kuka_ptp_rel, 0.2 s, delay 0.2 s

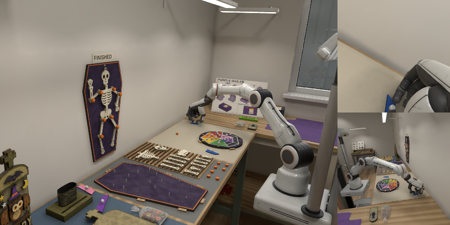R joints 31 47 53 8 57 -54, 794 -337 8, -1 1 -100, 100 -4 -1, 6, tips 25 47 154, 25 86 156, 9 62 105, -14 57 93, -30 56 84. Torso joints 306. Base. Camera -105 1407 641, 52 -81 -28, -83 -56 5

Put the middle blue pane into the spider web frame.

PTP_REL {A1 -0.01, A2 0.01, A3 0.10, A4 0.07, A5 -0.12, A6 -0.01}
GRIP(4.8)
SET_middle({middle_x 0.0, middle_y -0.1, middle_z 1.1})
